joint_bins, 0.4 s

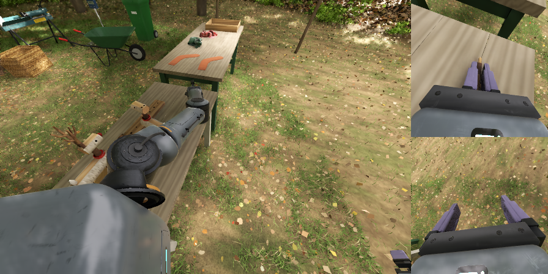R joints 39 7 -20 83 -27 -65 -132, 732 -100 890, 75 16 -64, 10 -99 -13, 94. L joints 64 48 119 41 21 -16 83, 267 1001 761, 20 75 -63, 97 -26 0, 14. Torso joints 299. Base. Head 80 52. Camera 173 74 1425, 11 61 -79, 98 -18 0

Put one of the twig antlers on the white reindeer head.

128 128 128 128 128 128 128 255 130 127 126 130 129 127 127 1 128 128 128 128 128 128
